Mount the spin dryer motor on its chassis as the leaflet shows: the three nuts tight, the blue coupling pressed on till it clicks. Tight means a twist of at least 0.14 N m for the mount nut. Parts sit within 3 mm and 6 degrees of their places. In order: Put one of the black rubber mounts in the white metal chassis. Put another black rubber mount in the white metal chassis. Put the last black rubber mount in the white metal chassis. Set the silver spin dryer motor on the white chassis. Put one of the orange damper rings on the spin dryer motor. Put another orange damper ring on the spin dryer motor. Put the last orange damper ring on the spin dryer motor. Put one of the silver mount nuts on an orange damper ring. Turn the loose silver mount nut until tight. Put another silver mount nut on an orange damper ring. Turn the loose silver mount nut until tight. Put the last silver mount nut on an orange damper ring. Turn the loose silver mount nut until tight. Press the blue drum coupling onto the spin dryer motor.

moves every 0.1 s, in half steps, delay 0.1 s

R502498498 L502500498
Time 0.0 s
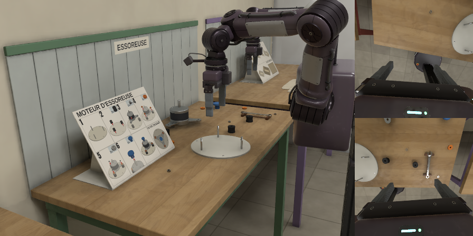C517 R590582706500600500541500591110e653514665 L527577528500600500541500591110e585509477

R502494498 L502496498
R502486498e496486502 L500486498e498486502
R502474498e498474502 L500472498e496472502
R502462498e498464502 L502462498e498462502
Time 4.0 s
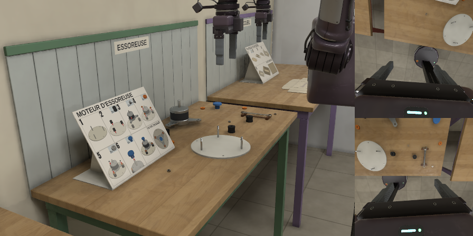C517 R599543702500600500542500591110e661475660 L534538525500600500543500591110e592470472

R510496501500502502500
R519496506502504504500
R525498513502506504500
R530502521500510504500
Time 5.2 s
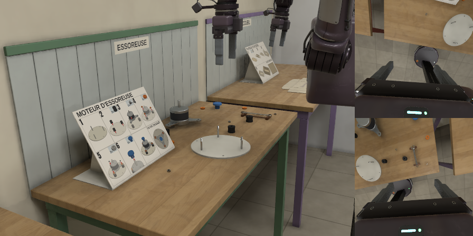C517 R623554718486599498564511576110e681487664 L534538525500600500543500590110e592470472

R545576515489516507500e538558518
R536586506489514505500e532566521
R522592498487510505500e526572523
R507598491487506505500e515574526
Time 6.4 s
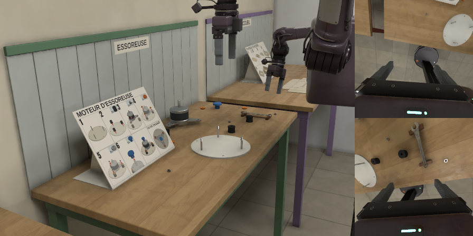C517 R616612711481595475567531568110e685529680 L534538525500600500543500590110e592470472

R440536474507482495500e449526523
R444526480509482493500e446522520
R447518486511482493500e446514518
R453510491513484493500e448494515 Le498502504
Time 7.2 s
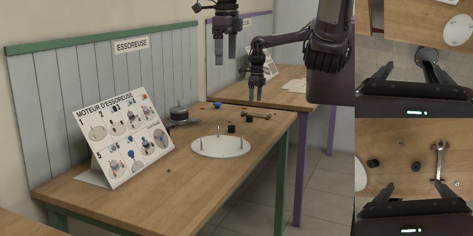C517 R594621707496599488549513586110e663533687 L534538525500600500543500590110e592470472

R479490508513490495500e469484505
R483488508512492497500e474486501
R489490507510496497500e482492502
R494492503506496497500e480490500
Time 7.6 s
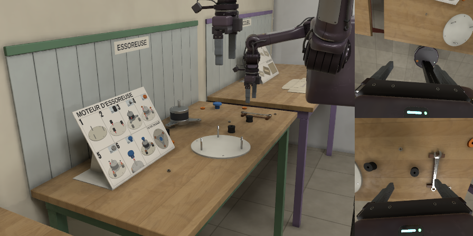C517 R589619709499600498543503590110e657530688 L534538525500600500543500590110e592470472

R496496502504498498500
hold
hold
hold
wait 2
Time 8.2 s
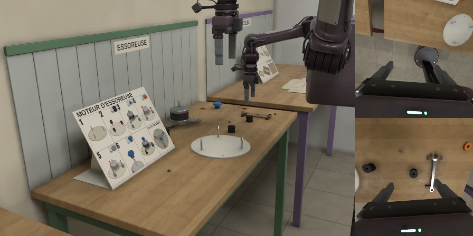C517 R588618710500600500543500590110e656529688 L534538525500600500543500590110e592470472

R503496494
hold
R502496496
hold
hold
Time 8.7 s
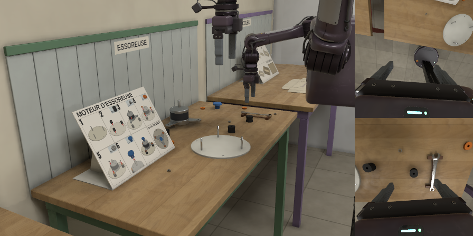C517 R588618709500600500543500590110e656529688 L534538525500600500543500591110e592470472

R500508498
R502522498
R502540496500498500500
R502552496500498500460
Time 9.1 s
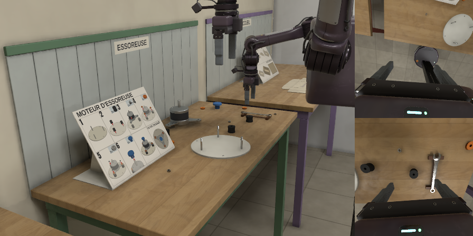C517 R589622709500600500542500591110e656530688 L534538525500600500543500590110e592470472

R502554498500500500460
R500546498500500500460
R500530498
R502514498500500502466
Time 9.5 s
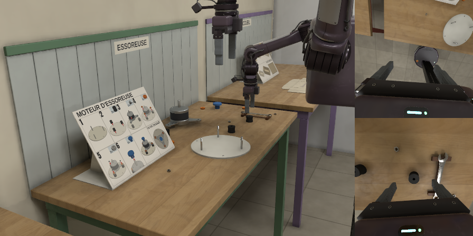C517 R588633709501600500542500591088e652533688 L534538525500600500543500591110e592470472

hold
R502498496
hold
R500498498
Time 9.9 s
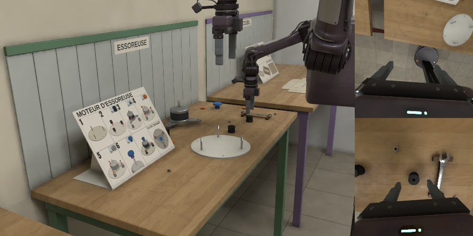C517 R589634709500600499542501591068e652533688 L534538525500600500543500590110e592470472

hold
hold
hold
R502506498
R502514498
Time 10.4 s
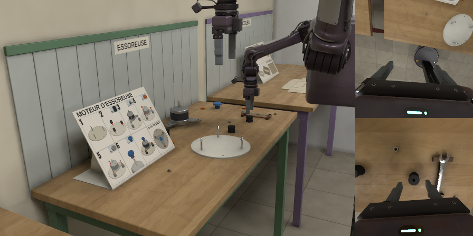C517 R588634709500600499542501591061e652533688 L534538525500600500543500590110e592470472

R500526496
R500536498502500500500
R500540498
R500534498
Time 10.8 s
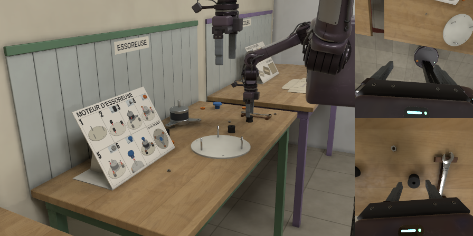C517 R589640709500600500542500591061e650535688 L534538525500600500543500591110e592470472

R502522498
R502512496
hold
hold
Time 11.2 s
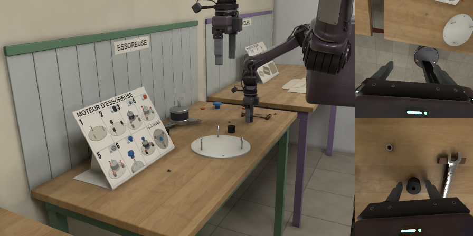C517 R588646709500600500542500591061e648537688 L534538525500600500543500590110e592470472

R500498498
hold
hold
hold
R502498498500500500468
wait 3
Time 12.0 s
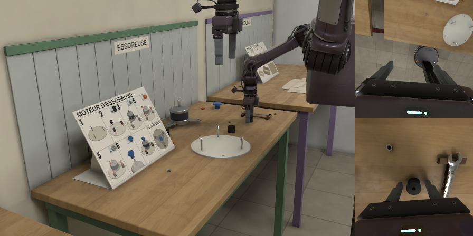C517 R588647709500600500542500591061e648538688 L534538525500600500543500591110e592470472

hold
hold
hold
hold
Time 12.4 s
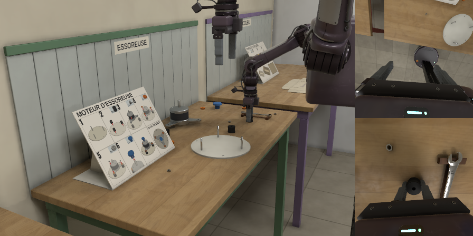C517 R588647709500600500542500591034e648538688 L534538525500600500543500590110e592470472

R499494492500498500500
R498488484500496500500
R493480467500492500500
R488470446500490500500e498484502
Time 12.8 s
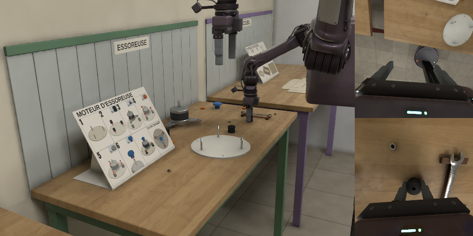C517 R588645707500600500540500592034e649537688 L534538525500600500543500590110e592470472

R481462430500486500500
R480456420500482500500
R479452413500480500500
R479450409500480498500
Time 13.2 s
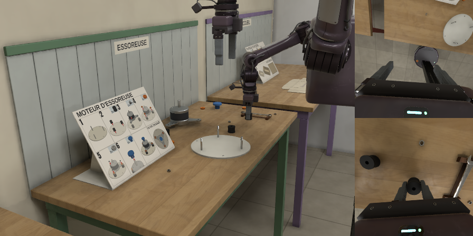C517 R584637692500600500528500596034e650534688 L534538525500600500542500591110e592470472

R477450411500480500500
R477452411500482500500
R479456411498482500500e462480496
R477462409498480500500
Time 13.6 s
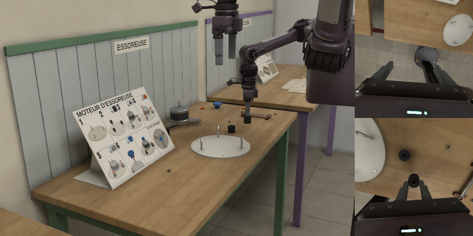C517 R578626672500600501514499599029e646532688 L534538525500600500543500591110e592470472

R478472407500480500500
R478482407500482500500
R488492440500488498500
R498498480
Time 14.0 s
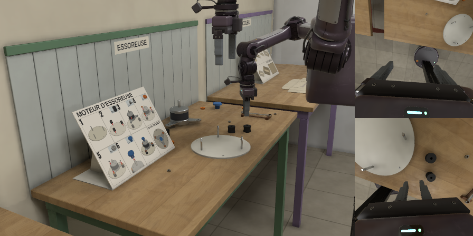C517 R573621653500600501500499600029e635529687 L534538524500600500543500591110e592470472

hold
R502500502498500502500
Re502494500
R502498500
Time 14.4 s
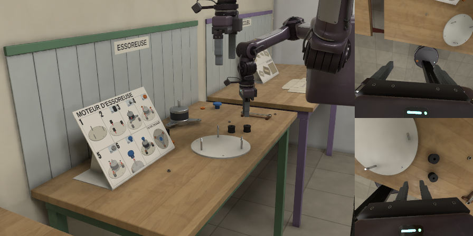C517 R573621652500600500499500600029e634529686 L534538525500600500543500590110e592470472

hold
hold
R505504509
R508510521
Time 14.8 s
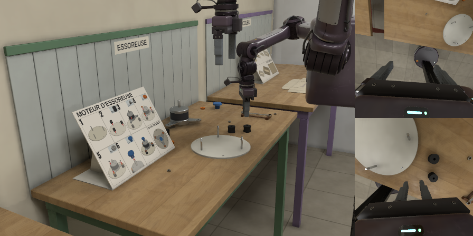C517 R573621652500600500499500600029e634528686 L534538524500600500543500590110e592470472

R512518537
R517526552500500500532
R520534560
R520538562
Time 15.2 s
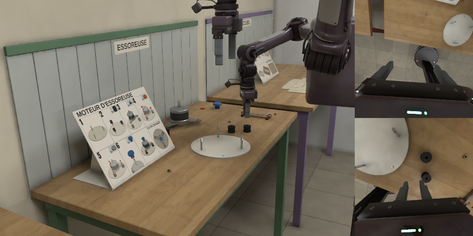C517 R576626662500600500499500600029e638530687 L534538524500600500543500590110e592470472

R515534550
R511528533
R506518517
R504510504
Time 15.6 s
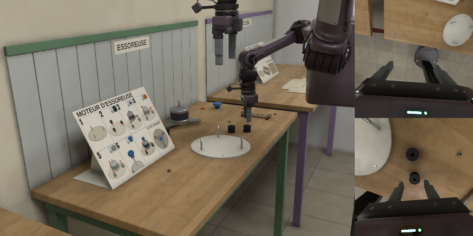C517 R579634672500600500499500600061e643533688 L534538525500600500543500590110e592470472

hold
hold
hold
R502506498
R502516498
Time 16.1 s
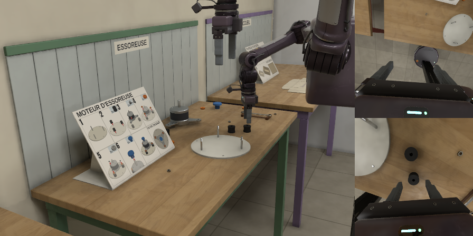C517 R579635672500600500499500600061e643533688 L534538525500600500543500590110e592470472

R502528498e488504499
R502536498e480504498
R502538498e482510498
R502534498
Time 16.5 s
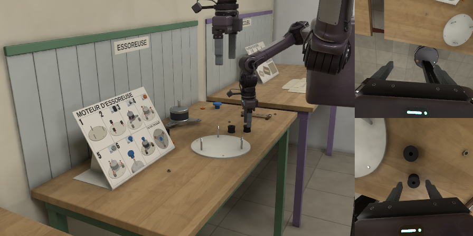C517 R579641672500600500499500600061e641534688 L534538525500600500543500590110e592470472

R502522498
R502510498
R502504498
hold
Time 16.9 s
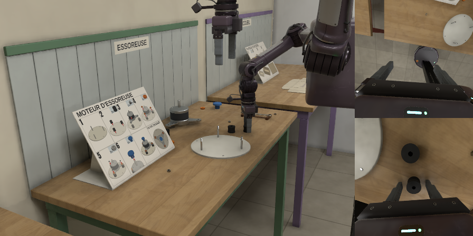C517 R579646672500600500499500600061e640537687 L534538525500600500542500591110e593471473

hold
R502498498500500500468
hold
hold
hold
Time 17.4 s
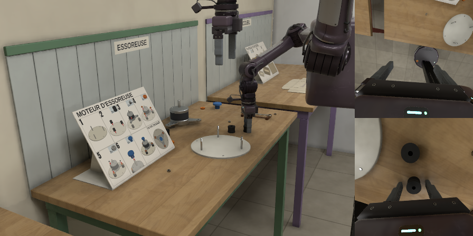C517 R579647672500600500499500600053e640537687 L534538525500600500543500590110e593471473

hold
hold
R500498496
R497492488500498500500
R495484475500496500500
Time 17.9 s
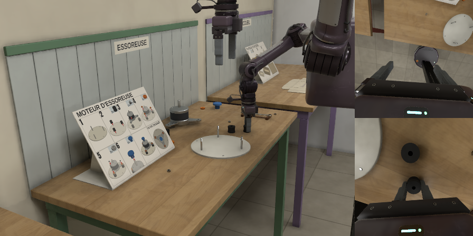C517 R579646672500600500499500600034e640537687 L534538525500600500543500590110e593471473

R490470457502494500500
R484460438502492500500
R480450421500488500500
R477444411500486500500
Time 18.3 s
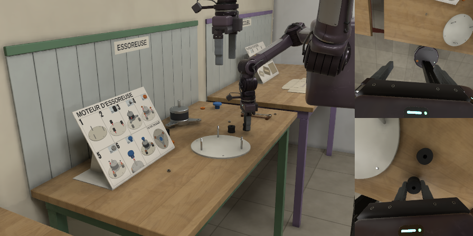C517 R577641663500600501495499600034e636535687 L534538525500600500543500591110e593471473

R476446407500486500500e441480484
R474454405500486500500e434480479
R474462401498486500500e427488470
R474468399498488498500e421490464
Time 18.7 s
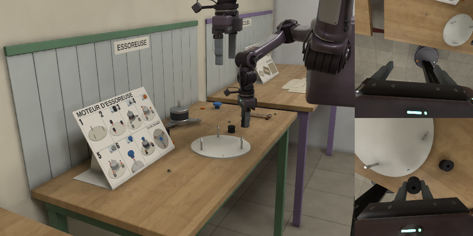C517 R571629643499600501484499599034e625531684 L534538525500600500543500591110e592470472

R474474401500488500500e416480453
R476482407500488500500e419472447
R482492426500490500500e440486458
R488500446500492500500e457500465
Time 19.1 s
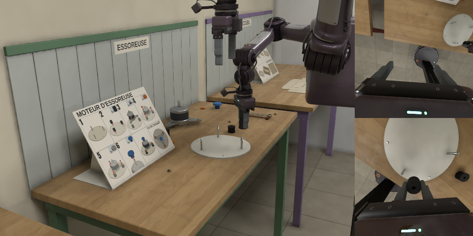C517 R565624621500600501474499597034e607527674 L534538524500600500543500591110e592470472

R495506471
R499504490
R502504498498500502500
hold
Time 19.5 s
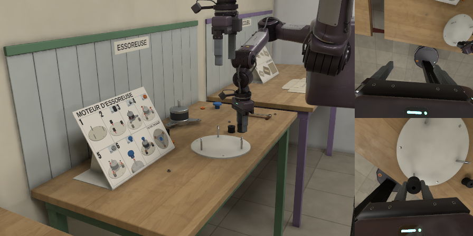C517 R563625613500600501471499596034e601527669 L534538524500600500543500591110e592471473

hold
hold
R502498500
hold
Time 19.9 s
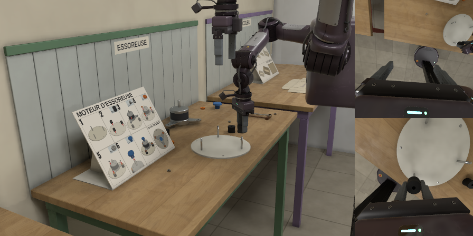C517 R563625613500600500471500596034e601528669 L534538524500600500543500590110e592471473

R502498502
R504498504
hold
hold
hold
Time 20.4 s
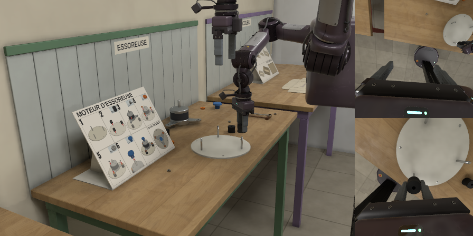C517 R563625614500600500471500596034e601528669 L534538524500600500543500590110e592471473

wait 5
R502502500
R504506500
R504512500
R506516503
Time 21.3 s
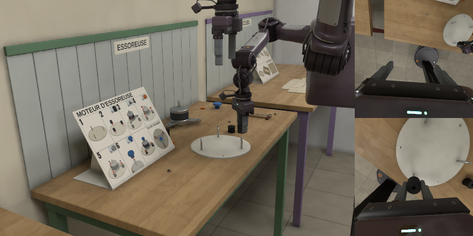C517 R563626614500600500471500596034e601528669 L534538524500600500543500590110e592471473

R506520503
R504522500
R502524500
R502524500
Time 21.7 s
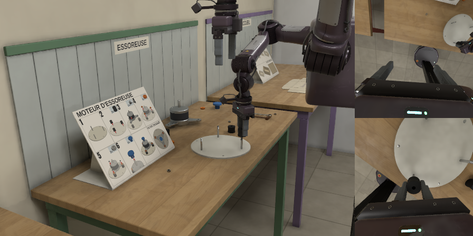C517 R563630614500600500471500596034e601531669 L534538524500600500543500590110e592471473

R504526500
R504528500
R504534500
R504536502e491518489
